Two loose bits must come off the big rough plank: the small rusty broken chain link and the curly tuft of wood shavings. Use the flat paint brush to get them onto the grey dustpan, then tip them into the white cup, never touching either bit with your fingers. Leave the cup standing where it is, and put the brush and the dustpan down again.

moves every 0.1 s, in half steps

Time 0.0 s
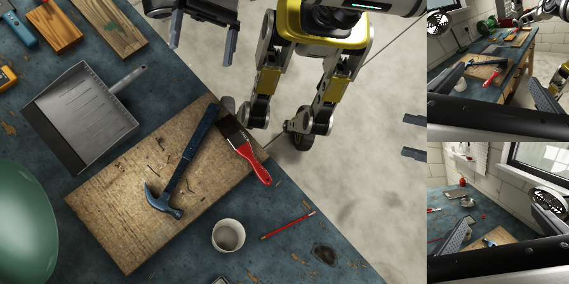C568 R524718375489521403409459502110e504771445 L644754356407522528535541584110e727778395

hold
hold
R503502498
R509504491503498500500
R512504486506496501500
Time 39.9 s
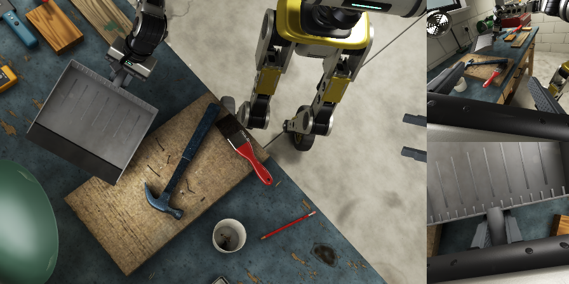C568 R479800398465591478412477542022e504756480 L644754356407522528535541584110e727778395

R489552530485530486500e516518533
R493558522486532488500e512518521
R496558515485532489500e511512519
R498558514485530489500e511512519
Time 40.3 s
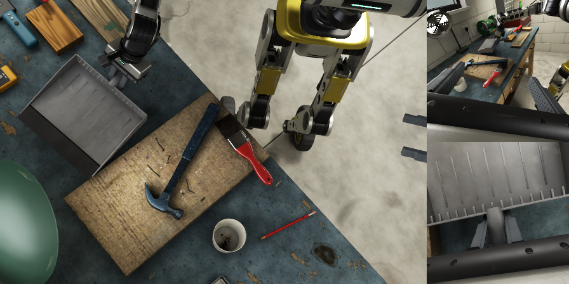C568 R477813403469592477424491564022e507759486 L644754356407522528535541584110e727778395

R496560512485526489500e509512513
R496558508489522491500e507512510
R496552505492514496500e503510500
R500542503494506499500e500506497
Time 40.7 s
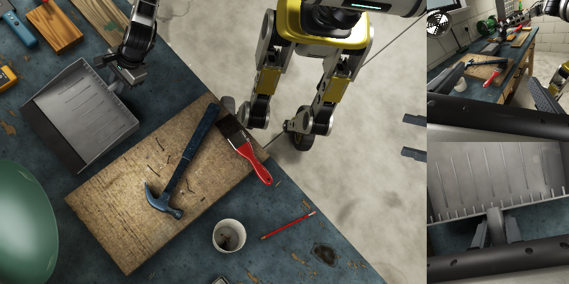C568 R476826405471592475434500575022e508762488 L644754356407522528535541584110e727778395

R501526502e500500500
R500514500501500502538e499500498
hold
hold
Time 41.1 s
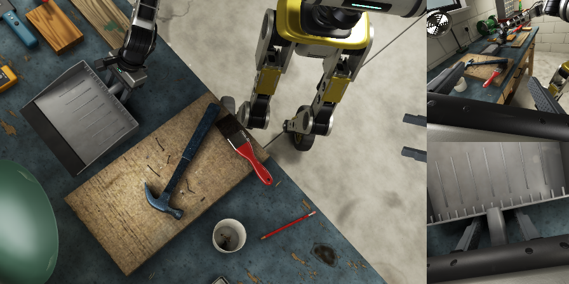C568 R476829405471592475434500575060e508762487 L644754356407522528535541584110e727778395

hold
R503496500
R506482505
R512460511500500500540
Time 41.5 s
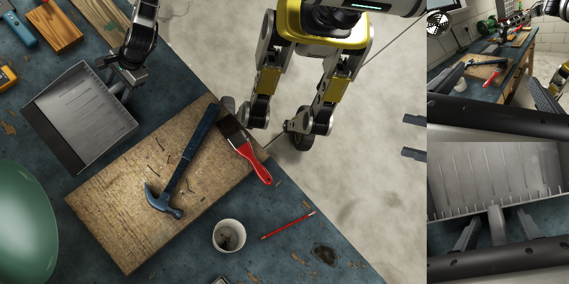C568 R477826406471592475434500575060e509762488 L644754356407522528535541584110e727778395

R519432516500500500540
R521410519500500500540e517504527
R520402518500500500514e514508520
R515408514
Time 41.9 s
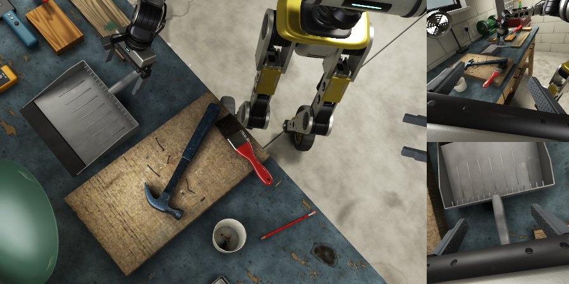C568 R482806409471592474434500575110e512762494 L644754356407522528535541584110e727778395

R511430509
R509456506
R504480502
hold
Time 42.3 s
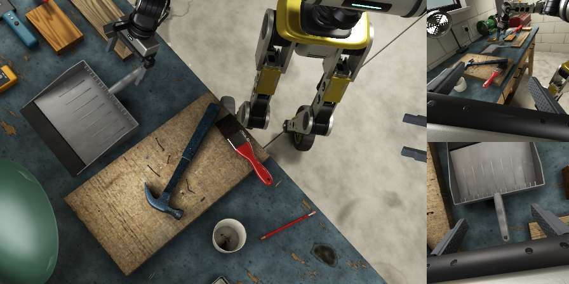C568 R483798411471592474434500575110e512761494 L644754356407522528535541584110e727778395

hold
hold
hold
hold
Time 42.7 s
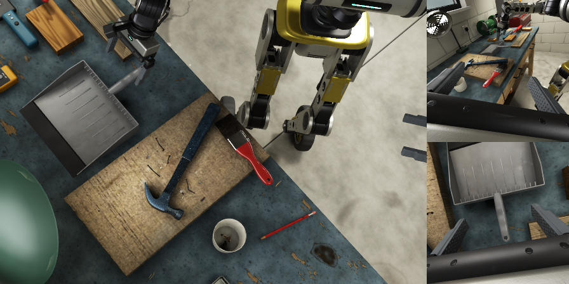C568 R483798410471592475434500575110e512761494 L644754356407522528535541584110e727778395

hold
hold
hold
hold
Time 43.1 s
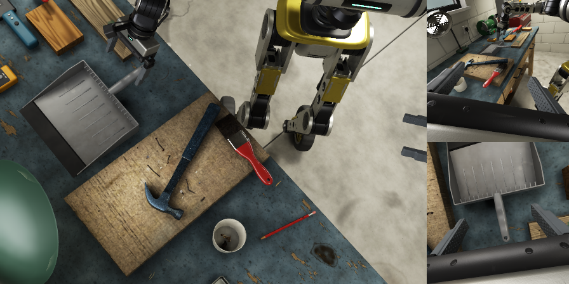C568 R483798410471592475434500575110e512761494 L644754356407522528535541584110e727778395

done
